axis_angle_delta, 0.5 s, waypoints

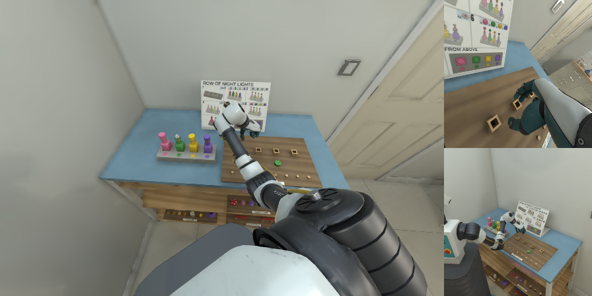R 464 -455 122, 0 0 -100, -9 -100 0, 42, tips 15 18 124, 24 75 126, 6 75 125, -10 40 66, -22 40 59. Base. Head -32 49. Camera 59 -45 680, 56 -34 -76, -52 -85 0

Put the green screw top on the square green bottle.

position: -15.7 -8.4 -6.2; rotation: -0.44 0.84 -0.31 0.1; gripper: 4.2; thumb: 0.0 0.0 0.0; index: 0.0 0.1 0.0; middle: 0.0 0.0 0.0; ring: 0.0 0.0 0.0; little: 0.0 0.0 0.0
base: 0.0 0.0 0.0
